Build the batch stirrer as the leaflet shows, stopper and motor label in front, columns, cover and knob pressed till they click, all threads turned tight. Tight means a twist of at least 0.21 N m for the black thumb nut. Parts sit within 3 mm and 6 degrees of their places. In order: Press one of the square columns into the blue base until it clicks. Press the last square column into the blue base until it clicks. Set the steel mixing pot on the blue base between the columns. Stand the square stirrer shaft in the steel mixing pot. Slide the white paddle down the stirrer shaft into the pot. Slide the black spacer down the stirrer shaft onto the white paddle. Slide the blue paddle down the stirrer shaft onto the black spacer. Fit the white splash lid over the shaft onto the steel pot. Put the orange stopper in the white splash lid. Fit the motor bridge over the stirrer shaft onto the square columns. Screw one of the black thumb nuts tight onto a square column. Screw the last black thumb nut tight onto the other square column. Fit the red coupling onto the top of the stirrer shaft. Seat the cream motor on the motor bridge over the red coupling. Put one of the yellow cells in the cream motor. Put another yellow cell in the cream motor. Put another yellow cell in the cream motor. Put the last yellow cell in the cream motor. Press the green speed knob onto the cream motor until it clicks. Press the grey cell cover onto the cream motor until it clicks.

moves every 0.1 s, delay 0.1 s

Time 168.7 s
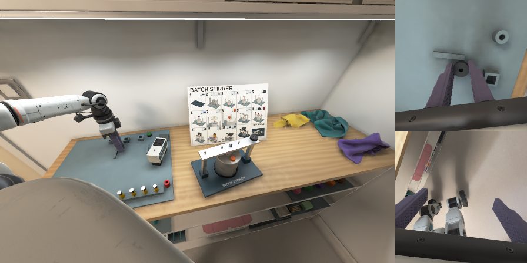C540 R597558250500600500553500415128e622517184 L401620362500600500456500590029e377534293 E533540

L523474492500492500500e498500498
L536474487499480501500e500499502
L548475482499468500500e503501506
L554476480499460500500
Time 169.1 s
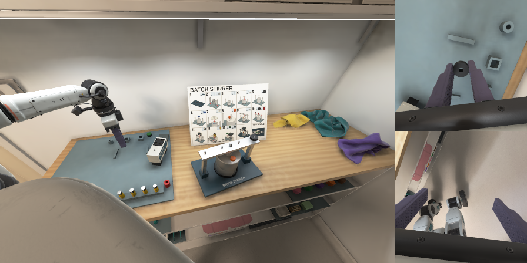C540 R597558250500600500553500415128e622517184 L411609358500600500441500581029e377535292 E533540

L555477480499457500500
L556478480500456499500
L556478480500455499500
L556478481499455499500
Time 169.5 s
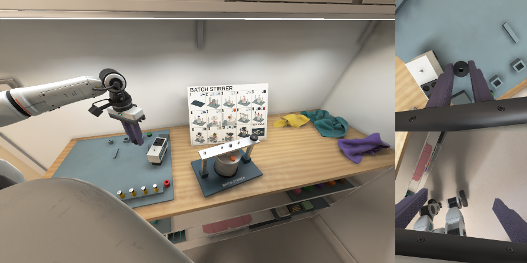C540 R597558250500600500553500415128e622517184 L435598350499600501405499530029e381535298 E533540

L556479481499456499500
Re500500501 L556479480499456499500e531493532
L556480479500455499500e537490532
L557482479500455500500e542489532
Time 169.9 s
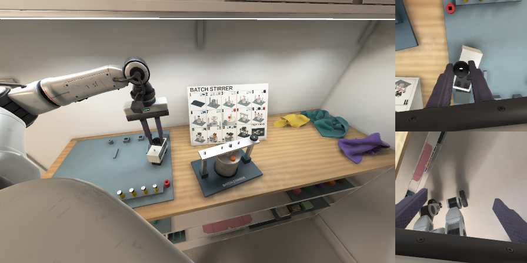C540 R597558250500600500553500415128e622517184 L460589341500600500407500464029e392534312 E533540

L557484478499458500500
L557485478499465499500
L556487479500474499500
L552490480500486499500
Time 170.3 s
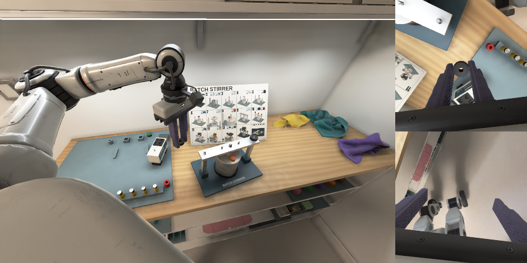C540 R597558250500600500553500415128e622517184 L486581331499600500445500416029e413529325 E533540

L546493483
L533499488
L521505493
L510505497
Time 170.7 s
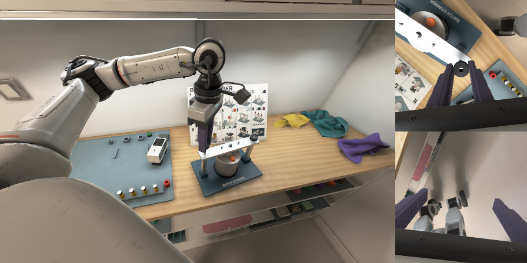C540 R596558250500600500553500415128e622517184 L505578324499600500456500410029e432526331 E533540

hold
hold
hold
hold
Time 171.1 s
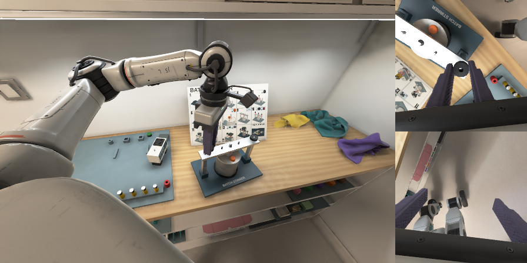C540 R597558250500600500553500415128e622517184 L508580323500600500456500410029e435526331 E533540

L498501501
L496502502
L495503502
L495502502
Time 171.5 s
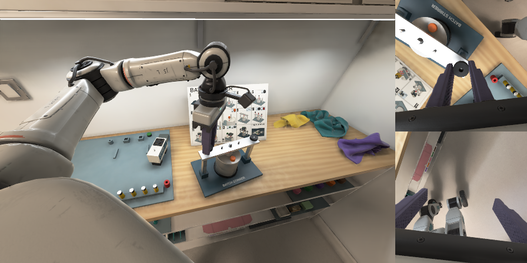C540 R597558250500600500553500415128e622517184 L507580324500600500456500410029e434527331 E533540

L496502502
L496502502
L496502502
L496502501
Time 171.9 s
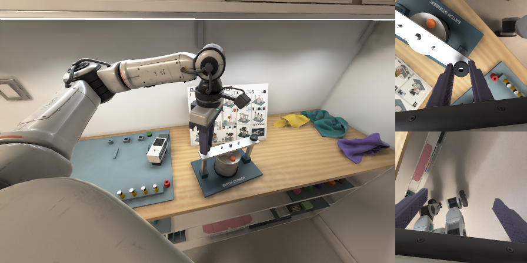C540 R597558250500600500553500415128e622517184 L505581325500600500456500410029e431527331 E533540

L498504500
L499505500
L500505500
L500505500
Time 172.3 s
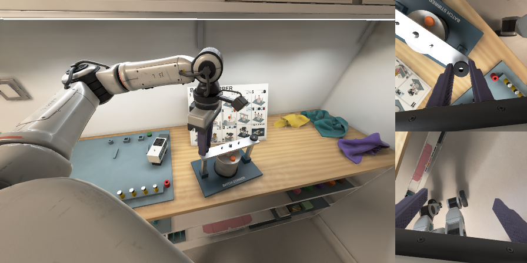C540 R597558250500600500553500415128e622517184 L504583325500600500456500410029e430528331 E533540

L500505500e500499500
L500505501e500499500
L500505500
L500505500
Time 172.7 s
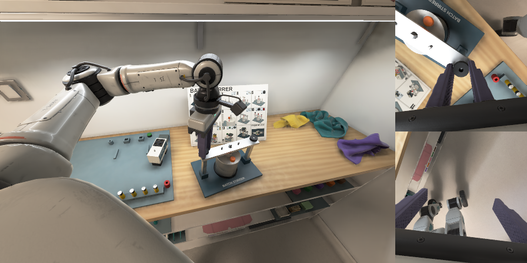C540 R597559250500600500553500415128e622518184 L504586325500600500456500410029e430529331 E533540

hold
L499500500
hold
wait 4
L499500501500524501500
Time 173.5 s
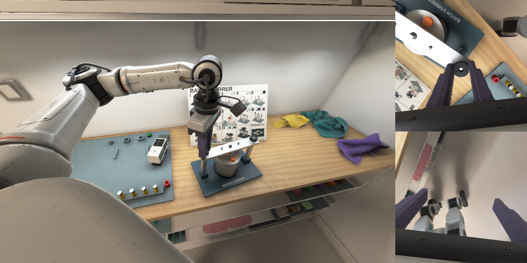C540 R597559250500600500553500415128e622518184 L504586325500600500456500410029e430529331 E533540

L499500501500549501500
L500500501500557500500
L500500500500558500500
L500500500501558500500
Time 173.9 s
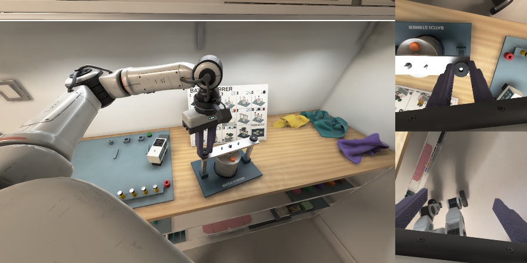C540 R597559250500600500553500415128e622518184 L504586325500600500408500460029e430531331 E533540

L500500500500558500500e501499500
L500500501500558501500
L500500500500558500500
L500500500500557500500
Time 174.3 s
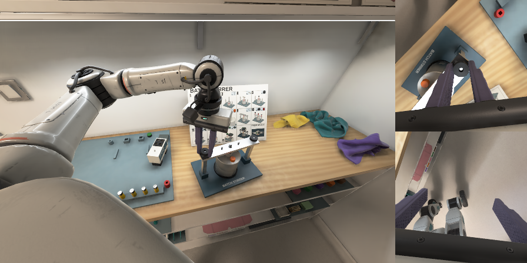C540 R597559250500600500553500415128e622518184 L504586325500600500411500546029e431531331 E533540

L500500500500557501500
L500500500500558501500
L500500500500558501500
L500500500500557500500e499500500
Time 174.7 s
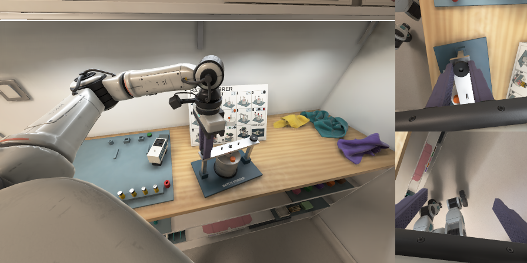C540 R597559250500600500553500415128e622518184 L504586325499600500479500598029e431533332 E533540

L500500500500557500500
L500500500500558501500
L500500499500558501500
L500500499499558500500
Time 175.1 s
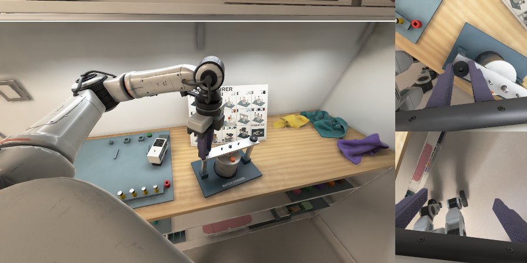C540 R597559250500600500553500415128e622518184 L504587325499600501563500578029e432534332 E533540

L500500499499558501500
L499500499499557501500e499500500
L499500500499557501500
L499500500500558501500
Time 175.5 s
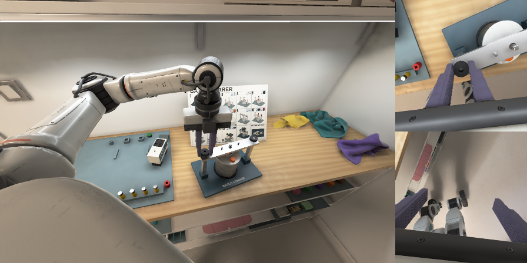C540 R597559250500600500553500415128e622518184 L504587325500600501600500501029e431535331 E533540

L499500500500558501500
L499500500500557501500
L499500500500557501500
L499500500500558501500e500498501
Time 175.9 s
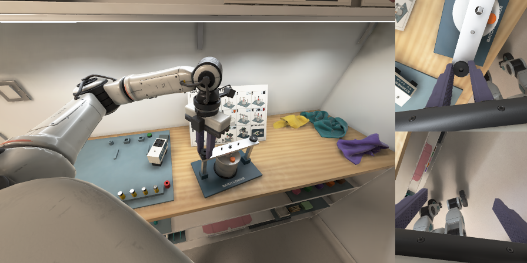C540 R596560250500600500553500415128e622518184 L504587325501600501564500423029e431536331 E533540

L499500500500554501500
L499500500500533501500
L499500500501511501500
hold
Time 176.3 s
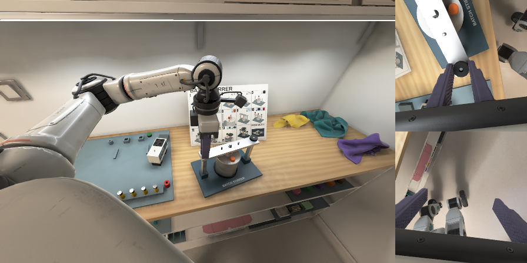C540 R597559250500600500553500415128e622518184 L504586325500600500507500400029e431536331 E533540

L499500500500500501500
hold
hold
L499500500500500500510
hold
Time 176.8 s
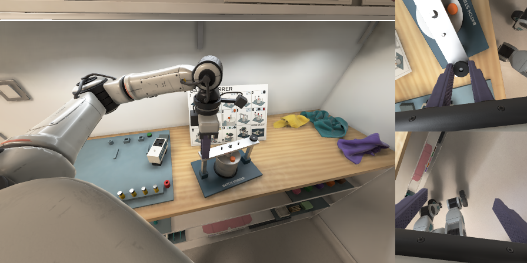C540 R596559250500600500553500415128e622518184 L504586325500600500506500400029e431536331 E533540

hold
hold
L500500500500496500500
L500500500500477500500
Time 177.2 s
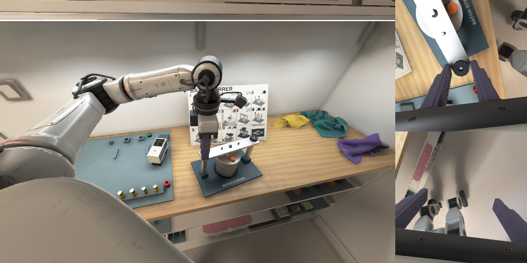C540 R597559250500600500553500415128e622518184 L504586325500600500507500400039e431536331 E533540

L500500500500456500500
L500500500501447500500
L501500500501445500500
L501500500500445500500
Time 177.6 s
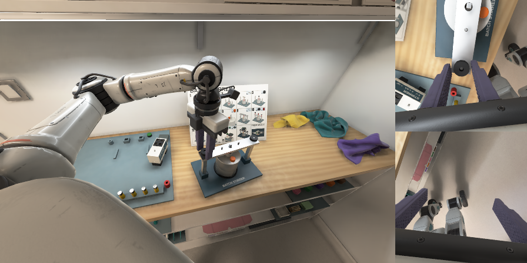C540 R597559250500600500553500415128e622518184 L504586325500600501567501425039e431536331 E533540

L500500500500445500500e499497501
L500500500500445499500
L500500499500445499500
L500500500500445500500
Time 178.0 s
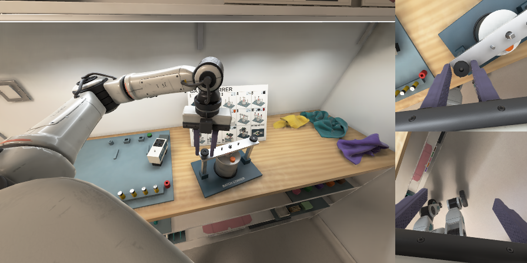C540 R597559250500600500553500415128e622518184 L504587325500600501600500501039e431535332 E533540

Re500501500 L500500500500445500500e500496500
L500500500500445500500
L500500500500446499500
L500500500500446499500
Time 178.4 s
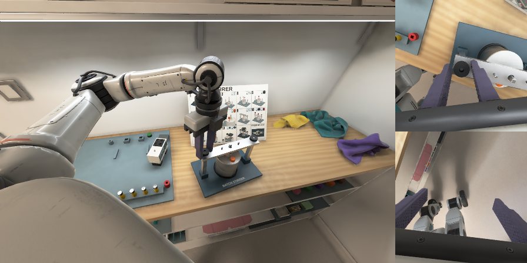C540 R597559250500600500553500415128e622518184 L504587325499600500566501575039e432534332 E533540

L500500500500445500500
L500500500501445500500
L500500500501445500500e499496500
L500500500500445500500
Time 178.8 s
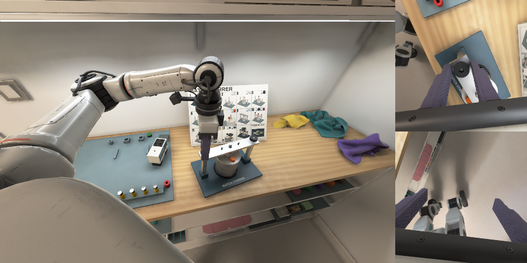C540 R596559250500600500553500415128e622518184 L504587325499600500488499599039e431534332 E533540

L500500500500445499500
L500501500500445500500
L500500500500445500500e499494499
L500499500501445500500
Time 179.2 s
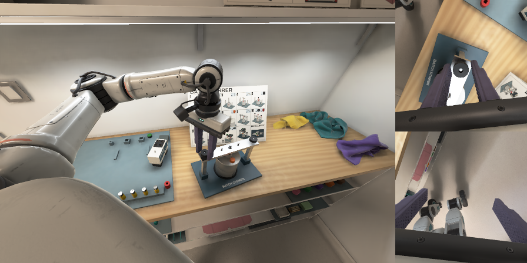C540 R597560250500600500553500415128e622518184 L504588325499600499417500556039e431534331 E533540

L500498500501445500500
L500499500500446500500
L500501500500446500500
L500501500500445500500
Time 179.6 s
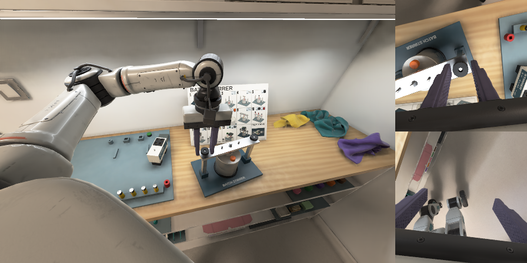C540 R596558250500600500553500415128e622517184 L504585325500600500403500476039e431530331 E533540

L500500500500449500500
L500500500500469500500
L500500500500489500500
hold
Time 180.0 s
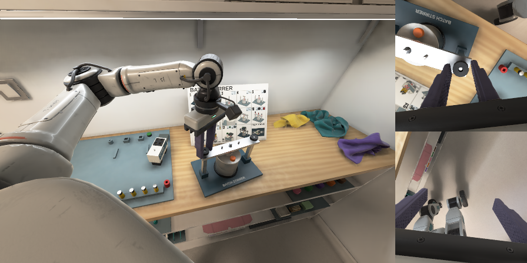C540 R597558250500600500553500415128e622517184 L504586325500600500433500425039e430530331 E533540

hold
L500500500500501500461
hold
hold
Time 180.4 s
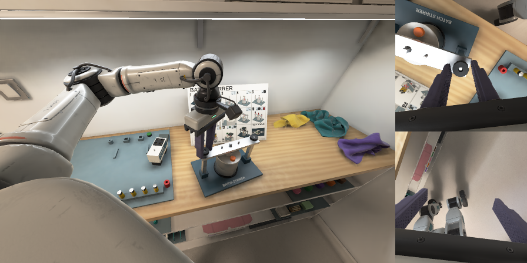C540 R597558250500600500553500415128e622517184 L504586325500600500434500425039e430530331 E533540

hold
hold
hold
L500500500500504500500
L500500500500523500500
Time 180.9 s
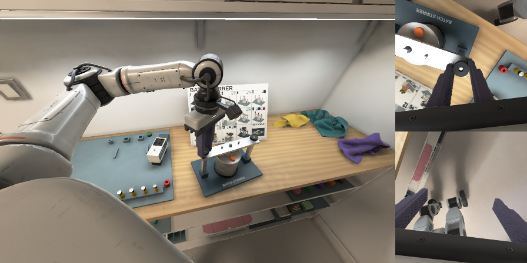C540 R597558250500600500553500415128e622517184 L504586325500600500433500425029e430530331 E533540

L500500500500544500500
L500500500500553500500e500499500
L500500500500555500500
L500500500500555500500
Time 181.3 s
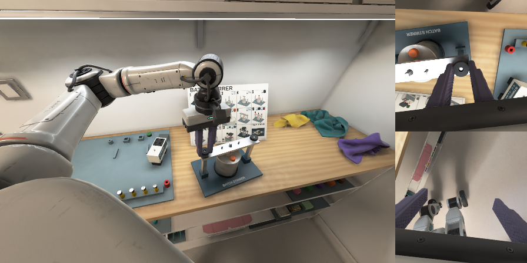C540 R597558250500600500553500415128e622517184 L504586325500600500404500472029e430530331 E533540

L500500500500555500500
L501500500500555501500
L501500500500555501500
L500500500499555500500
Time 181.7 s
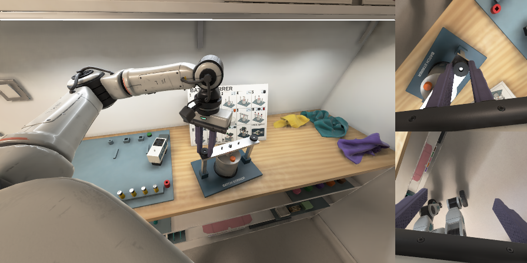C540 R597559250500600500553500415128e622518184 L504586325499600500416499554029e431532331 E533540

L500500500499555500500e501500500
L500500499500555501500
L501500499500555500500
L501500500499555500500
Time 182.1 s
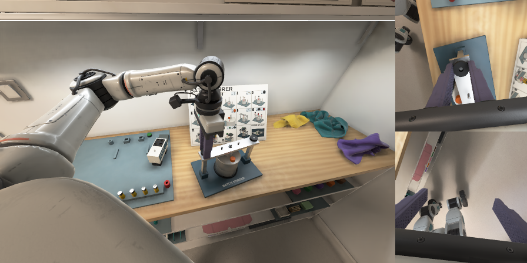C540 R597559250500600500553500415128e622518184 L505587325499600500484499599029e432533332 E533540

L501500499500555500500
L500500499500555500500
L500500499499555501500e500499500
L500500499499555501500
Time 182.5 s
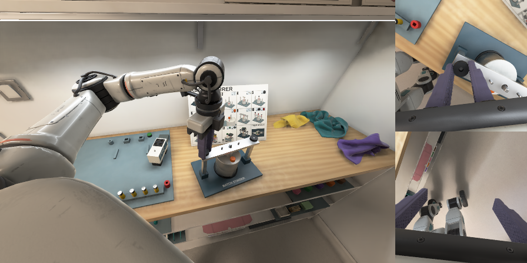C540 R597559250500600500553500415128e622518184 L505587325499600501564500577029e432535332 E533540

L500500499500555501500
L500500499500555501500
L500500499499555501500
L500500499499555501500
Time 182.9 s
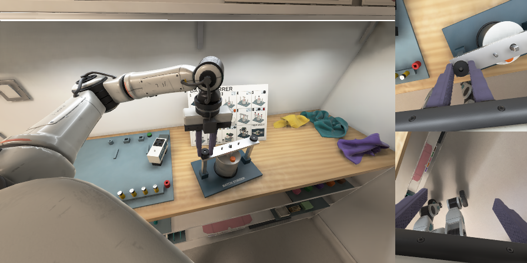C540 R597559250500600500553500415128e622518184 L504587325500600501600500504029e432535331 E533540

L500500499500555501500
L500500499500555501500e500499501
L500500499500555501500
L500500499500556501500
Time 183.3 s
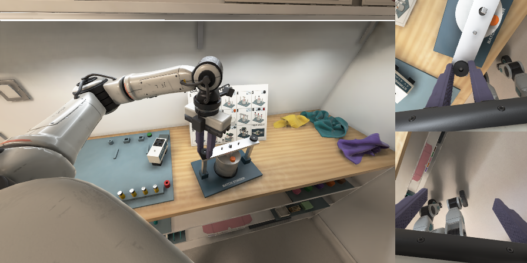C540 R597559250500600500553500415128e622518184 L504587324500600501569500428029e431536331 E533540

L500500500500552501500
L500500499500532501500
hold
hold
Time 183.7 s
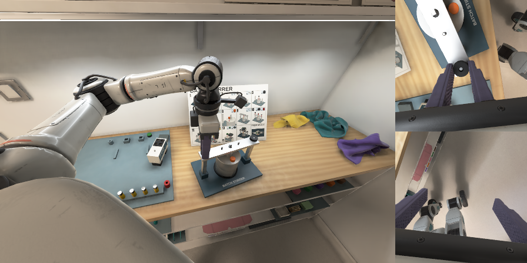C540 R597559250500600500553500415128e622518184 L504587325500600500506500400029e431536331 E533540

L500500499500500500500
hold
L500500499500500500510
hold
L500500499500499500500
hold
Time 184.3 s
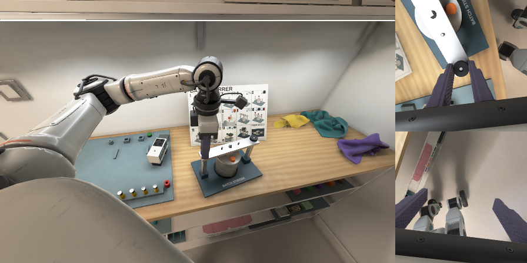C540 R597559250500600500553500415128e622518184 L504587325500600500504500400029e431536331 E533540

hold
hold
L500500500500496500500
L500500500500476500500
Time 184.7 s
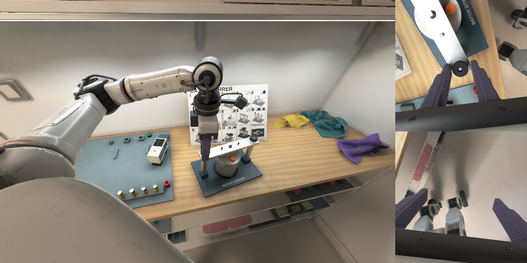C540 R597559250500600500553500415128e622518184 L504587324500600500506500400039e431537332 E533540

L500500500500456500500
L500500500501447500500e500495501
L500500500501445500500
L500500500500445500500
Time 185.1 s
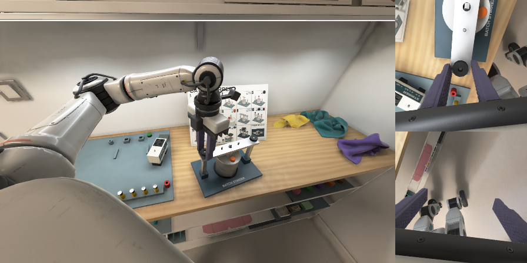C540 R597559250500600500553500415128e622518184 L504587324500600501566501425039e432536332 E533540

L500500500500445499500
L500500500500445499500
L500500500500445500500
L501500500500445500500e501497500
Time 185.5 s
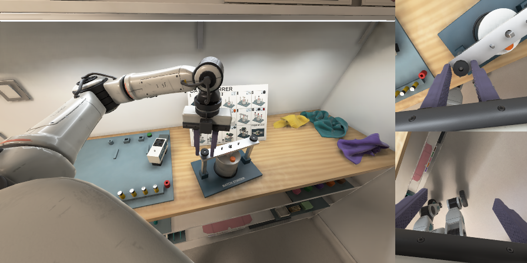C540 R597559250500600500553500415128e622518184 L504587324500600501600500500039e432535332 E533540

L501500500500445500500
L500500500500445499500
L500500500500445499500
Re500501500 L500500500500445500500e499496500
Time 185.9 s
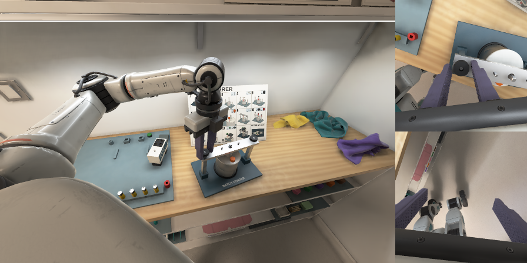C540 R597559250500600500553500415128e622518184 L504587324499600500566500575039e432535332 E533540

L500500500500445500500
L500500501501446500500
L500500501501446500500
L500500500500445500500
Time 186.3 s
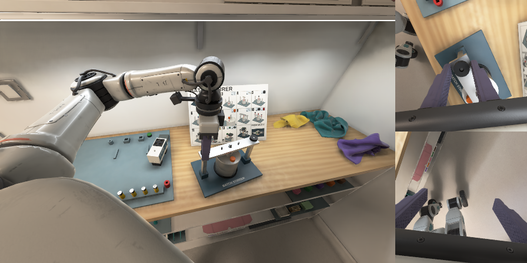C540 R597559250500600500553500415128e622518184 L504587325499600500489500599039e432533332 E533540

L500500500500445499500
L500500500501445500500e498496500
L500500500500445500500
L500500499500445500500
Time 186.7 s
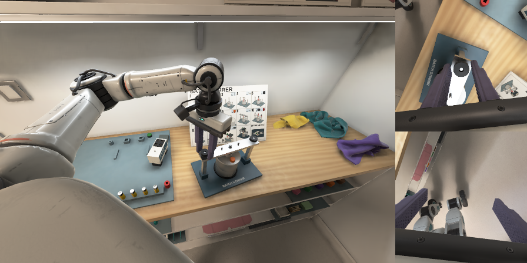C540 R596560250500600500553500415128e622519184 L505588325499600500418499557039e431534331 E533540

L500501500500445500500
L500500500501446500500e498496499
L500499500501445500500
L500499500500445500500
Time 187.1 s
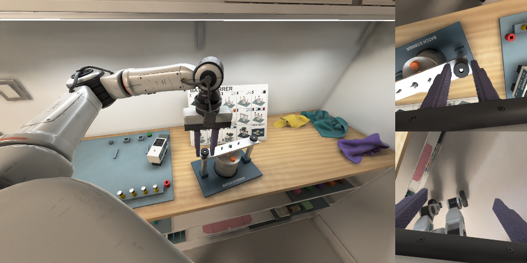C540 R597558250500600500553500415128e622517184 L504586324500600500403500477039e431530331 E533540

L500499500500449500500
L499501500500469500500
L500500500500490500500
hold
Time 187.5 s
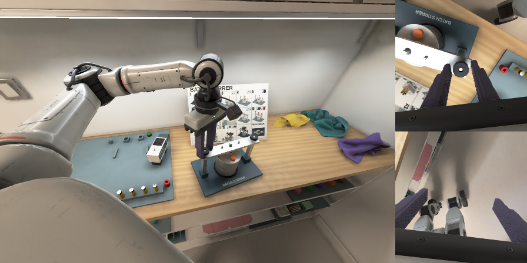C540 R596558250500600500553500415128e622517184 L504585325500600500433500426039e430529331 E533540

L500500500500500500500
hold
L500500500500500500461
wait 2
L500500499
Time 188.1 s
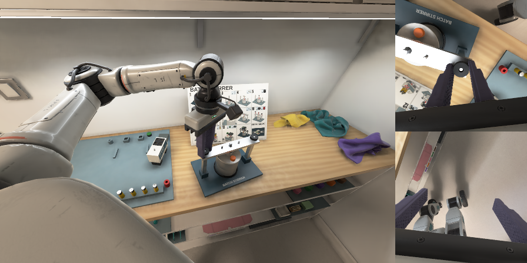C540 R597558250500600500553500415128e622517184 L504585325500600500433500426029e431529331 E533540

L500500499500504500500
L500500499500524500500
L500500499500545500500
L500500499500553500500
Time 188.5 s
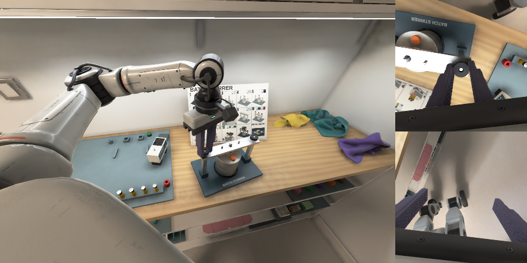C540 R597558250500600500553500415128e622517184 L504585325500600500417500445029e431530331 E533540

L500500500499555500500
L500500500499555500500
L500500500500555500500
L500500500500555500500e500500500
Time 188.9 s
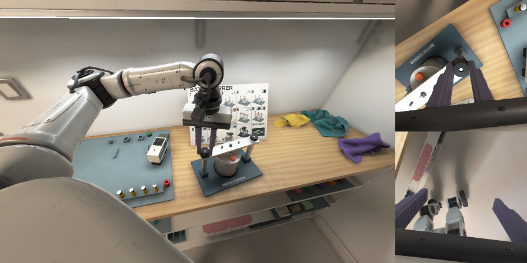C540 R597558250500600500553500415128e622517184 L504585325500600500403500525029e431532331 E533540

L500500500500555500500
L500500500500555500500
L500500500499555501500
L500500500499555501500
